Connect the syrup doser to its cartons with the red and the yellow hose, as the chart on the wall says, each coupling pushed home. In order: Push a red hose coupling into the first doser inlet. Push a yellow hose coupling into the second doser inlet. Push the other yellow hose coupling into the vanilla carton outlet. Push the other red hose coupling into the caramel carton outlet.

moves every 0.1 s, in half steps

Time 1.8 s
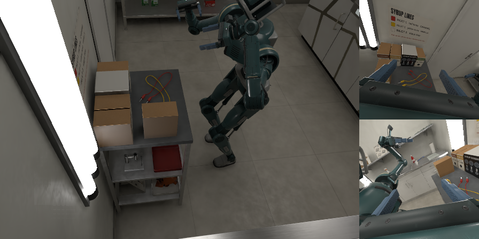C551 R525709605515517403404524489110e540769676 L533679510410540516513490599110e593715455

hold
hold
B500502499
B500505499
B500508498
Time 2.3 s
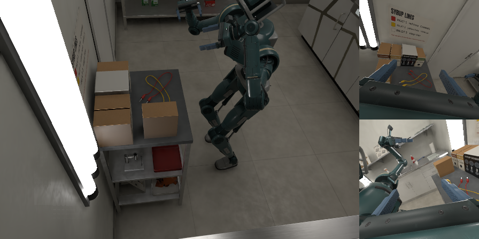C551 R525709604515517403404524489110e541769676 L533679509410540516513490599110e593715454

B501511497
B501513497
B501514497
B501517496
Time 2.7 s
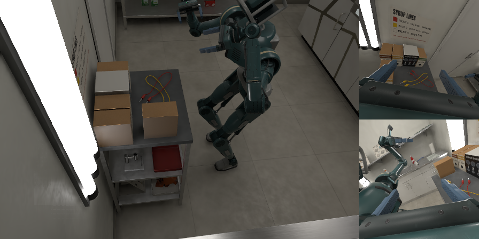C551 R527709599514517403403524490110e542769671 L533679504410540517514490598110e593715449

B501519495
B501521494
B501523494
B501525494
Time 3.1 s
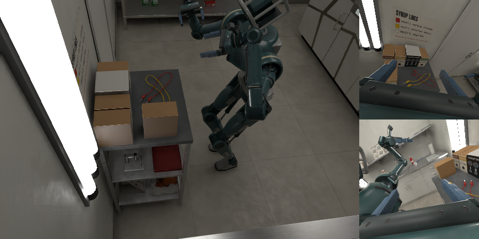C551 R529709591512517402403524492110e546769663 L534679496410540519516490598110e592715440

B502527493
B502529492
B502531492
B502532492
